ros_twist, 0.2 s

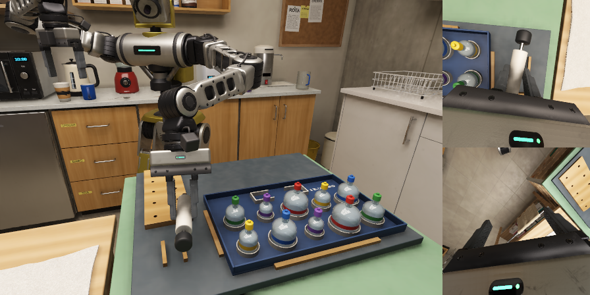R 394 -90 1130, 0 0 -100, 0 100 0, 110. L 612 397 910, 34 18 -92, 45 -89 0, 29. Base. Camera 956 593 1207, -87 -30 -38, -33 94 0

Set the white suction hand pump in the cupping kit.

right_twist: {linear: {x: 0.000, y: 0.000, z: 0.000}, angular: {x: 0.00, y: 0.00, z: 0.00}}
right_gripper: {position: 0.110}
left_twist: {linear: {x: -0.174, y: 0.115, z: 0.092}, angular: {x: -0.02, y: 0.04, z: -0.95}}
left_gripper: {position: 0.019}
cmd_vel: {linear: {x: 0.000, y: 0.000}, angular: {z: 0.00}}
